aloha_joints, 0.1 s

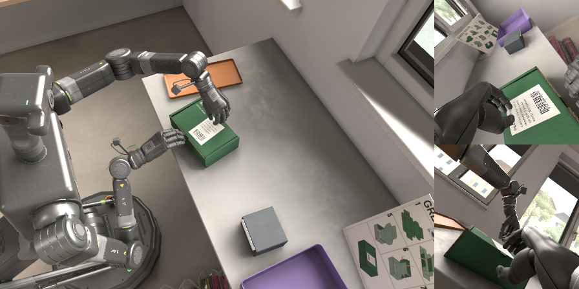R joints 26 6 -61 128 -55 -68 49, 460 44 836, 80 12 -59, 58 8 81, 37, tips 15 21 125, 21 72 125, 3 73 125, -12 73 122, -27 75 110. L joints 93 25 -63 76 89 -75 -23, 614 50 867, 0 0 -100, -36 93 0, 10, tips 15 -34 125, 21 -59 125, 4 -59 125, -12 -59 121, -28 -62 109. Torso joints 148. Base. Camera 350 -543 1817, 21 45 -87, 91 -41 1
[1.619, 0.437, -1.106, 1.319, 1.553, -1.303, -0.397, 0.10, 0.015, -0.034, 0.125, 0.021, -0.059, 0.125, 0.004, -0.059, 0.125, -0.012, -0.059, 0.121, -0.028, -0.062, 0.109, 0.452, 0.098, -1.057, 2.229, -0.959, -1.193, 0.856, 0.38, 0.015, 0.021, 0.125, 0.021, 0.072, 0.125, 0.003, 0.073, 0.125, -0.012, 0.073, 0.122, -0.027, 0.075, 0.110, 0.148, 0.000, 0.000, 0.000]

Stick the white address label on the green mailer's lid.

[1.602, 0.433, -1.108, 1.315, 1.551, -1.294, -0.416, 0.10, 0.015, -0.034, 0.125, 0.021, -0.059, 0.125, 0.004, -0.059, 0.125, -0.012, -0.059, 0.121, -0.028, -0.062, 0.109, 0.436, 0.133, -1.034, 2.238, -0.939, -1.184, 0.867, 0.32, 0.015, 0.025, 0.125, 0.021, 0.068, 0.125, 0.004, 0.069, 0.125, -0.012, 0.069, 0.122, -0.027, 0.071, 0.110, 0.148, 0.000, 0.000, 0.000]
